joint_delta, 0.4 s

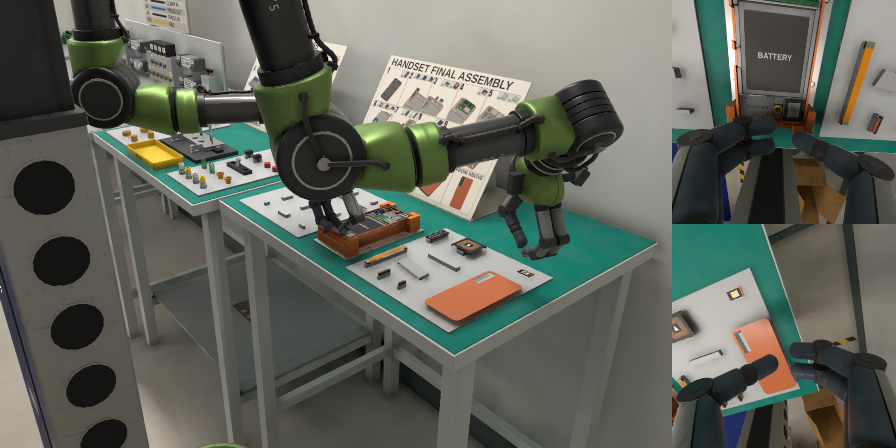R joints 26 7 92 40 -103 87, 484 -338 93, 0 0 -100, -26 -97 0, 10, tips 0 -14 129, 12 13 131, -12 13 131. L joints -29 -8 99 38 -71 113, 365 -17 39, 0 -4 -100, 0 -100 4, 15, tips 0 16 130, 12 -16 131, -12 -16 131. Torso joints 735. Base. Camera -229 -817 527, 54 73 -43, 80 -60 -2

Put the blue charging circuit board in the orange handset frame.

R500501498500501500499t500500500i500499500m500499500 L488448559496501515499t500500500i500500500m500500500 B500500500
